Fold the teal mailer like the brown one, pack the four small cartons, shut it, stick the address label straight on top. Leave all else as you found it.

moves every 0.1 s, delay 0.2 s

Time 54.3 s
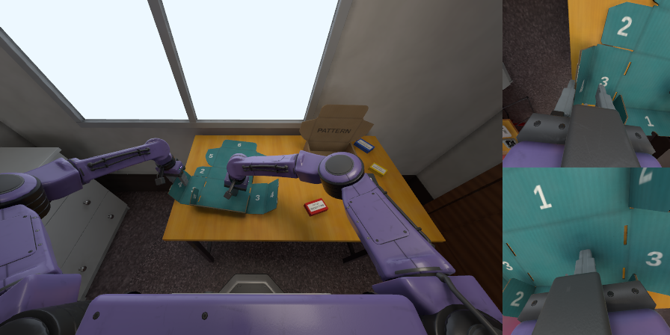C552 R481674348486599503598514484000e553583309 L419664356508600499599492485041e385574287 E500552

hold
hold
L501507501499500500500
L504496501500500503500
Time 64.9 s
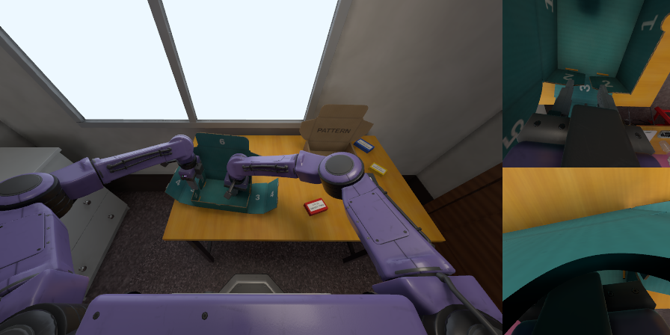C552 R480674348486599503598515485000e553583310 L440657352500600500484500401046e388579292 E500552

L499514504504499500500
R500510500 L499515506508498499495
R500500500 L499515505508498499500
R501486500
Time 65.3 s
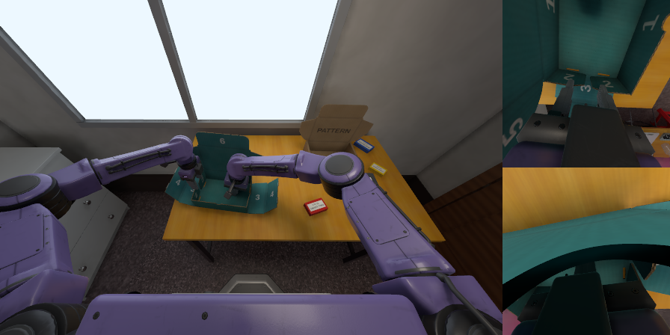C552 R480674348486599504598515485000e553583310 L440657353501600501484501401046e387579291 E500552

R503463499e514475503
R508444500499500500500e522464503 Le502503502
R519439498499500501500e534461501
R532446496499500502500 Le502507501
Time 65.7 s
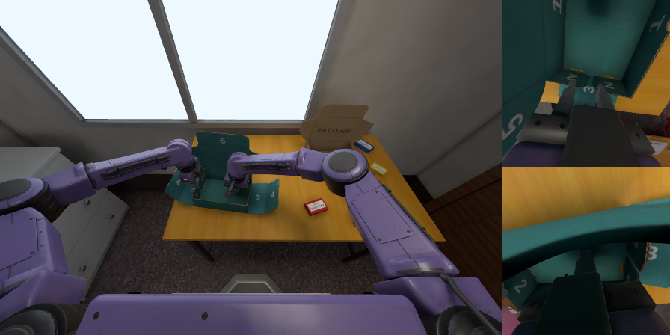C552 R481669347486599503598514484000e555579310 L440658353502599511485511402040e385579288 E500552

R548464494500499504500
R561482492500499506500e572484486
R570495491500499508500e580495478
R573500490500500509500e581502470
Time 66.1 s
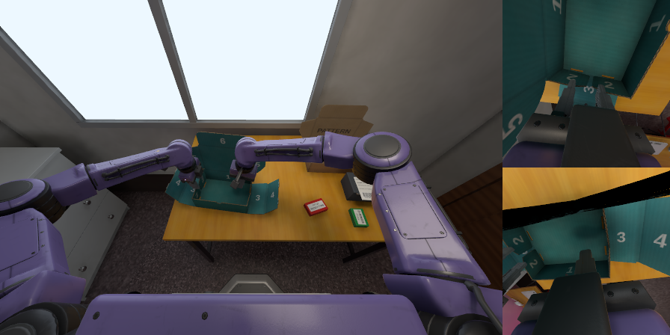C552 R490651345484599503597516485000e570567310 L440658353502599511485511402040e386580288 E500552

R573502491500500509500e577505463
R571505491500499508500e572510457
R564516492501499508500e558517459
R553531494501499508500e546523463
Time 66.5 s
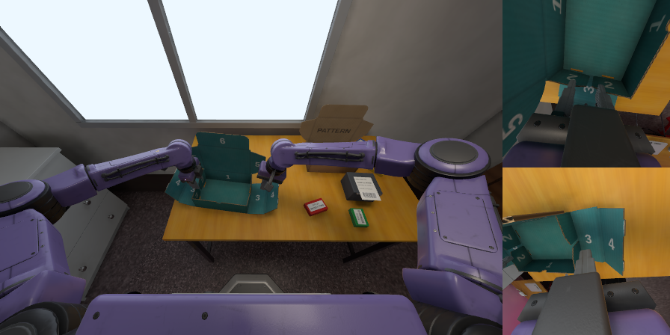C552 R511649342475597504596525485000e596566301 L440658353502599511485511402040e385580288 E500552

R525547498501500508500e520527484
R497556502500500508500e499531501
R477553505500500507500
R472542507501500506500
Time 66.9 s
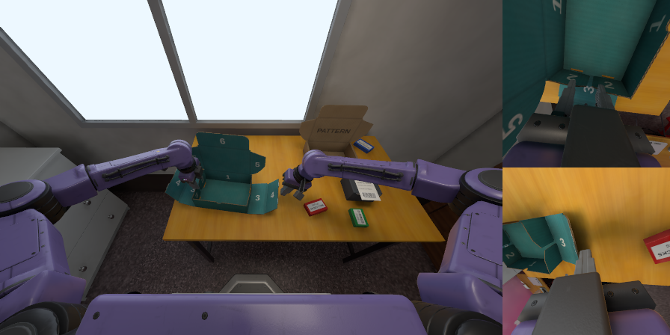C552 R532655339466594506593535487000e613573289 L440659353502599511486511402040e385580288 E500552

R479525506501500505500
R488513504
hold
R498502502
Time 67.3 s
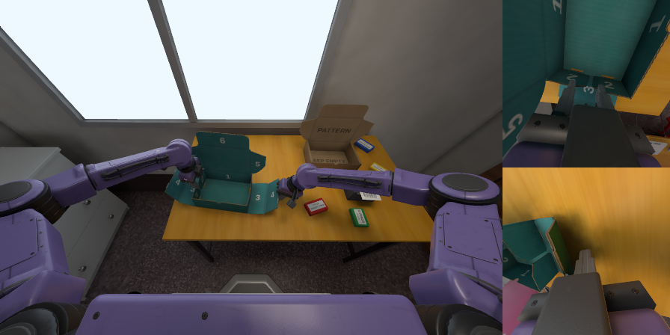C552 R526672339458590506589543487000e608581293 L440658353502599511486511402040e385580288 E500552

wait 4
R498501503
hold
hold
hold
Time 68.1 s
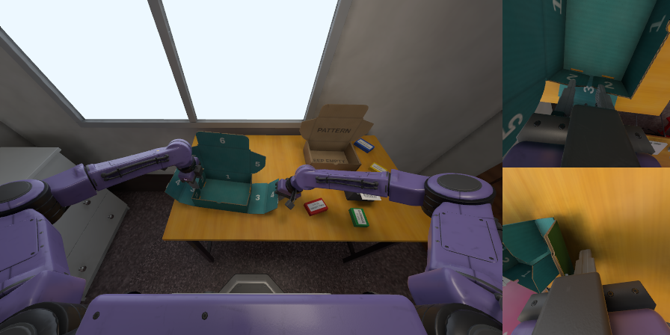C552 R525673340456590507589544487000e607582293 L440658353502599511486511402040e385580288 E500552

hold
R488502503500499502500
R477499504500499505500
R473486505500499507500e494503504
R477472505501500506510e499495501
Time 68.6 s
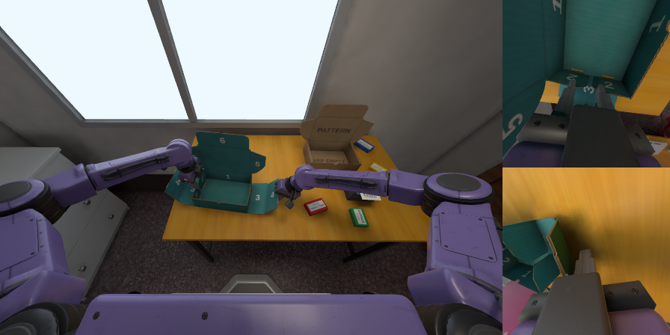C552 R524672340456590507589544487000e607582294 L440658353502599511486511402040e385580288 E500552

R478465505501500505507e500490501
R475468505500500504513e495490505
R470474506500500504500
R467481506500500503524
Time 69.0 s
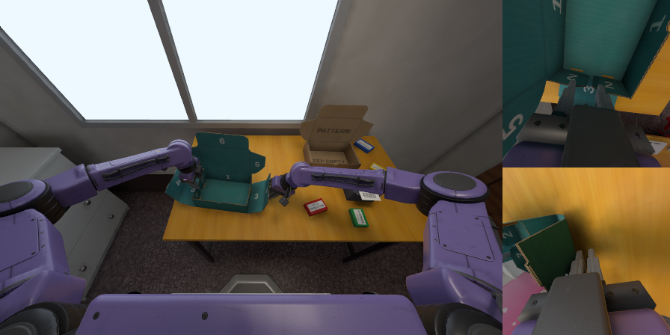C552 R516667341450586507586550488010e605582295 L440658353502599511486511402039e385580288 E500552

R465487507
R464493507500500500509
R464499507499500493500e464493520
R464504507499500486510
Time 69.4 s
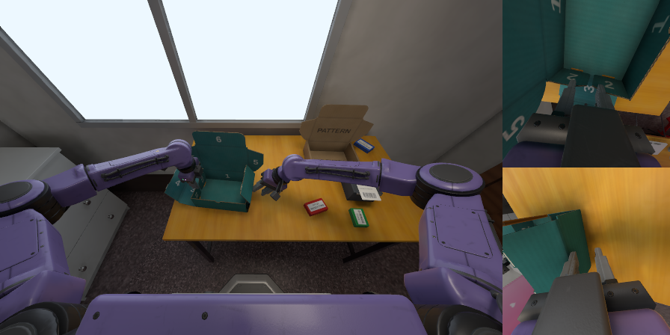C552 R505657342447584508583554489033e600579299 L440658353501599511486511402039e385580288 E500552

R469512506502500480500
R479516504506501477503
R490517503512501476500
R498516503516502477497
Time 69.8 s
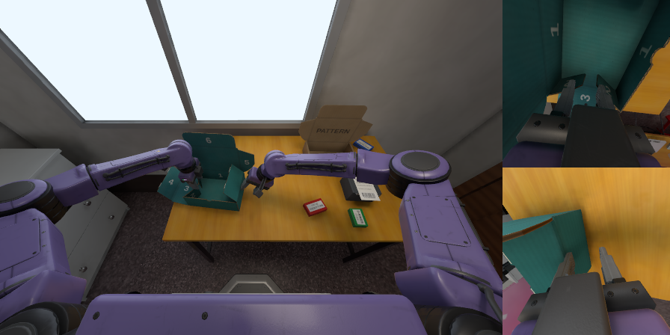C552 R494659344458590507590543488049e586576305 L439659353500600510485510402042e385581288 E500552

R504516503519503480500e458482505
R505516505520503483490e462489503
R507514507521503486500e467492501
R508512508520503487491e467495500
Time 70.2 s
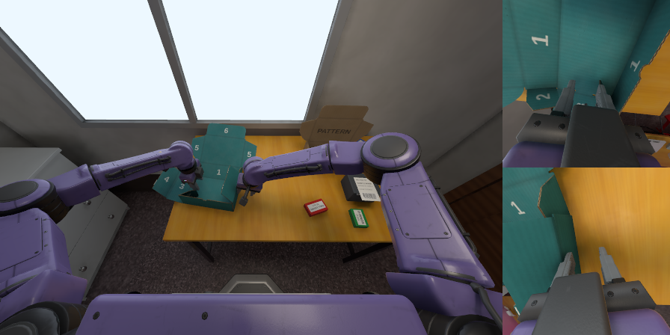C552 R493663344481596520597522490048e570568309 L440661353501600509485509401041e386581288 E500552

R508511507519504487500e467498499
R507509507517505488483e468503499
R508506505512503489500
R510504503506502490492
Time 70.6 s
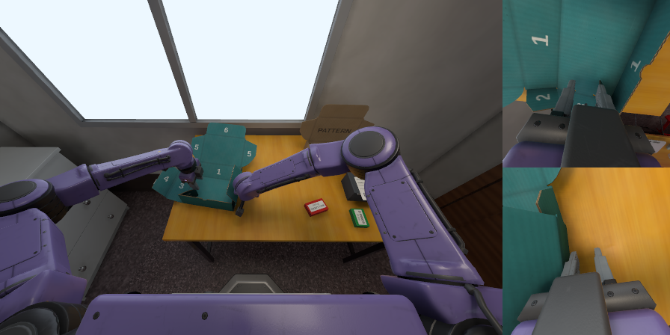C552 R495667346500589545599506489031e559565309 L440660352501600509486509401041e386581288 E500552

R510504501501501491500
R507505501500500492500
R503506502500500496500
R501507502500500500500
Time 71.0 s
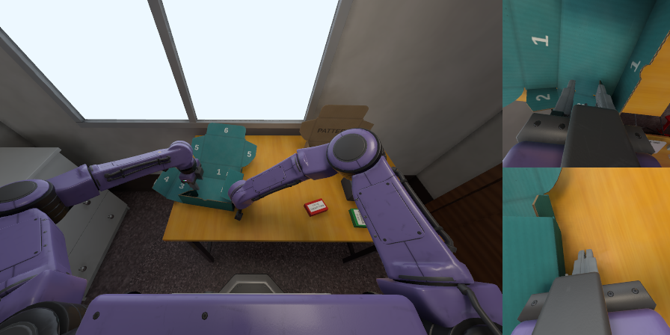C552 R498668347510584553599497486002e553565309 L440660353501600509486509401041e386581288 E500552

R500508502501500503500
R499509502501500503500
R500512502501501503500
R500515502501501501508
